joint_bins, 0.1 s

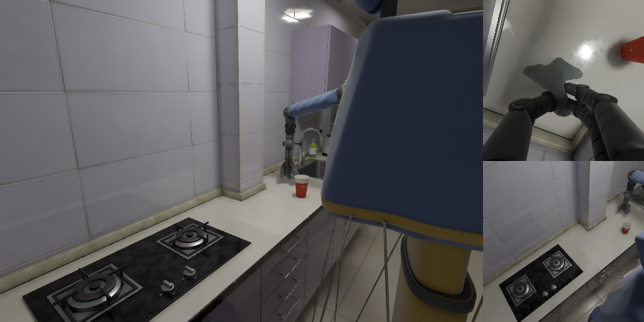R joints 93 80 -113 64 -72 9 -25, 581 -954 160, 0 1 -100, -19 98 1, 0, tips 0 -10 177, 15 9 178, -15 9 179. Torso joints 908. Base. Camera 56 826 637, 44 -86 -25, -89 -45 -1

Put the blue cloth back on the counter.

135 123 106 123 140 138 131 0 128 128 128 128 128 128 128 128 128 125 128 128 128
